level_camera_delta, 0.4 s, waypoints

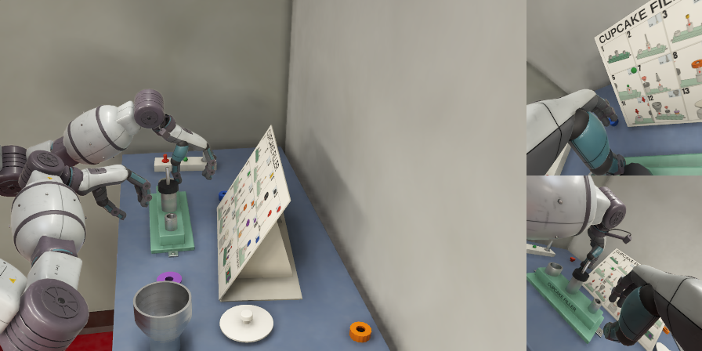R -319 757 1296, 40 89 21, 79 -45 42, 42, tips 21 27 153, 34 89 155, 9 90 155. L -187 785 1530, -1 100 -1, -85 -1 -53, 71, tips 18 -15 153, 34 -106 155, 9 -106 154. Base. Camera 914, 1 45 89, 100 -3 0

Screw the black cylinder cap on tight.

R500500500500500500499t500500500 L497501452500500500504t506504500i500499500m500500500 B500500500
